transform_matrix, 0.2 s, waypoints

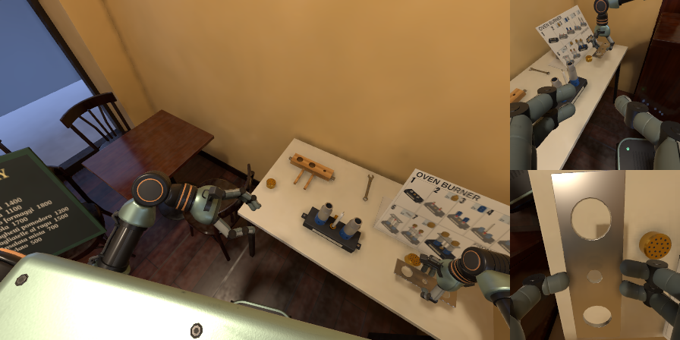R 360 -505 115, 0 0 -100, 93 -36 0, 48, tips 0 -33 131, 12 31 131, -12 31 131. L 333 71 401, 11 -88 -46, -99 -7 -11, 42, tips 0 30 146, 12 -29 147, -12 -29 147. Base. Head 12 53. Camera 124 14 884, 59 13 -80, 22 -98 0
right matrix: 0.360 0.933 0.004 0.360 0.933 -0.360 -0.003 -0.505 -0.002 0.005 -1.000 0.115; gripper: 0.048; thumb: 0.000 -0.033 0.131; index: 0.012 0.031 0.131; middle: -0.012 0.031 0.131
left matrix: -0.063 -0.991 0.114 0.333 -0.471 -0.071 -0.879 0.071 0.880 -0.109 -0.463 0.401; gripper: 0.042; thumb: 0.000 0.030 0.146; index: 0.012 -0.029 0.147; middle: -0.012 -0.029 0.147
base: 0.000 0.000 0.000
head: 0.218 0.925

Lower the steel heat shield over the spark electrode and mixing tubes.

right matrix: 0.361 0.933 0.000 0.368 0.933 -0.361 0.002 -0.485 0.002 -0.001 -1.000 0.174; gripper: 0.033; thumb: 0.000 -0.019 0.125; index: 0.012 0.020 0.127; middle: -0.012 0.020 0.127
left matrix: -0.063 -0.991 0.115 0.334 -0.471 -0.072 -0.879 0.071 0.880 -0.109 -0.462 0.401; thumb: 0.000 0.030 0.145
base: 0.000 0.000 0.001
head: 0.217 0.925
